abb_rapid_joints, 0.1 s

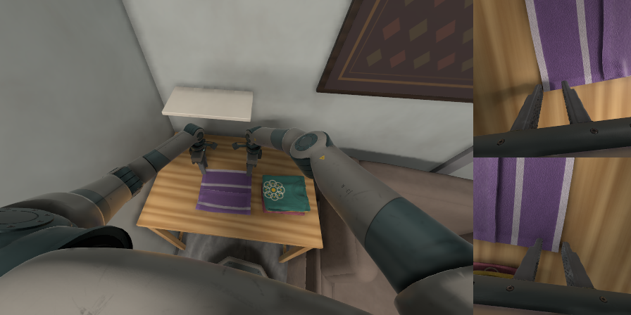R joints 68 -15 -134 31 -62 54 -57, 634 81 38, -8 4 -100, 98 17 -7, 37. L joints 30 30 -39 73 46 -86 121, 588 316 36, -7 -6 -100, -98 -17 8, 37. Torso joints 934. Base. Head 14 54. Camera 128 21 869, 56 14 -81, 25 -97 0
T_ROB_R: MoveAbsJ [67.8,-14.6,-134.1,31.1,-61.5,53.8,-56.6], vmax, fine, tool0;
T_ROB_R: g_MoveTo 36.9;
T_ROB_L: MoveAbsJ [30.5,30.1,-38.9,73.1,45.9,-86.4,121.3], vmax, fine, tool0;
T_ROB_L: g_MoveTo 36.9;
Set_torso [934.5];
Set_base [0.0,0.0,0.0];
Set_head [14.3,54.3];

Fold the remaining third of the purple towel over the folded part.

T_ROB_R: MoveAbsJ [64.8,-16.1,-132.9,24.8,-62.0,55.0,-60.4], vmax, fine, tool0;
T_ROB_L: MoveAbsJ [30.5,29.3,-39.0,70.8,45.5,-84.9,120.7], vmax, fine, tool0;
Set_base [0.0,0.1,0.0];
Set_head [14.4,54.3];
